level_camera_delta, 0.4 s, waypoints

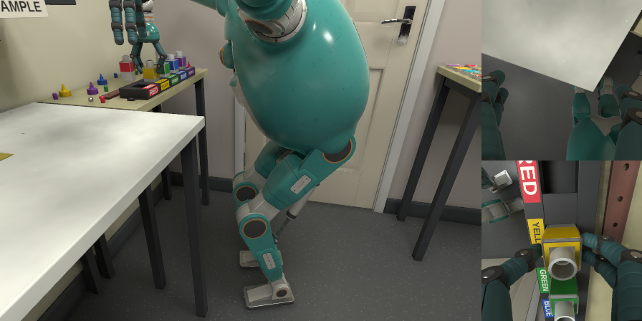R -313 183 1039, -1 100 2, -98 -1 20, 42, tips 0 -30 146, 12 30 147, -12 30 147. L -210 41 622, 0 100 0, -10 0 100, 126, tips 0 75 145, 12 -74 147, -12 -74 147. Base. Camera 1056, 0 46 89, 100 -1 0

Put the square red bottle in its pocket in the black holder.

R500483500500500500517t500491500i500508500m500508500 L500500500 B500500500
